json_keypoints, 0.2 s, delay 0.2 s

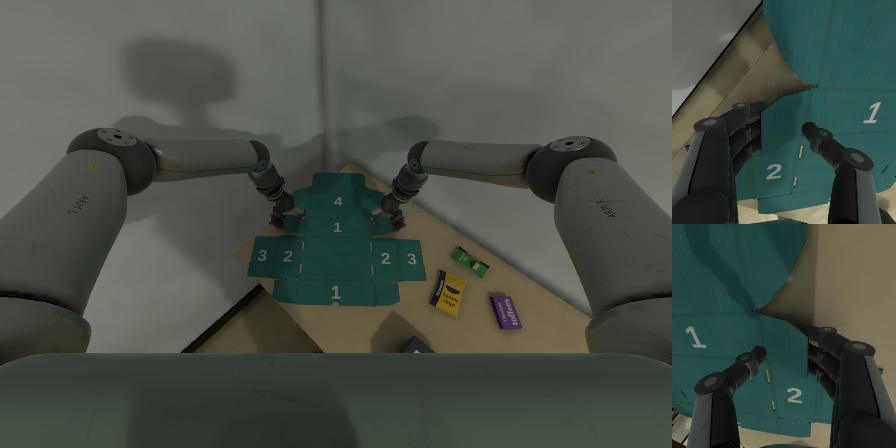R 604 -165 40, 0 18 -98, -2 -98 -18, 40, tips 0 -30 144, 23 28 147, 0 28 147, -23 28 147. L 612 155 40, -1 -19 -98, -3 -98 19, 40, tips 0 30 145, 23 -27 147, 0 -28 147, -23 -28 147. Base. Head 0 57. Camera 128 0 774, 54 0 -84, 0 -100 0
{"right": {"points": [604.6, -186.4, 158.3, 605.2, -135.1, 45.8, 603.7, -194.1, 34.9], "thumb": [0.0, -29.7, 144.4], "index": [23.0, 28.0, 146.7], "middle": [0.0, 28.1, 146.7], "ring": [-23.0, 28.3, 146.7]}, "left": {"points": [612.9, 177.4, 157.6, 611.1, 125.3, 45.4, 612.6, 184.6, 34.1], "thumb": [0.0, 30.2, 144.7], "index": [23.0, -27.5, 147.0], "middle": [0.0, -27.9, 146.9], "ring": [-23.0, -27.7, 146.8]}, "base": [0.0, 0.0, 0.000], "head": [0.000, 0.994]}

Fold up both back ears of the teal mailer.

{"right": {"points": [605.8, -137.5, 189.2, 606.5, -88.2, 75.8, 604.9, -147.3, 65.9], "thumb": [0.0, -30.1, 144.0], "middle": [0.0, 27.3, 147.0], "ring": [-23.0, 27.9, 146.8]}, "left": {"points": [611.1, 128.6, 189.3, 609.3, 78.7, 76.2, 610.8, 137.5, 65.9], "index": [23.0, -27.6, 147.0], "middle": [0.0, -28.0, 146.9], "ring": [-23.0, -27.2, 146.3]}, "base": [0.1, 0.0, 0.000]}
